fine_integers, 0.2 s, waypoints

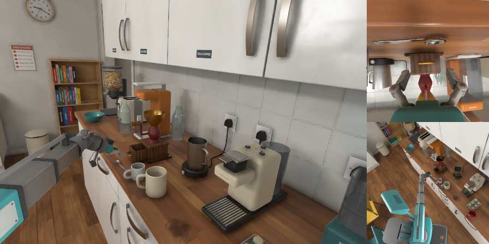R 42 849 60, 51 65 -56, -78 62 0, 70. Camera 481 -9 531, -15 94 -31, 98 18 5
4198,84880,6005,-9588,19918,5165,6951

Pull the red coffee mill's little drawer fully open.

3321,84128,7670,-10367,18573,6277,6950
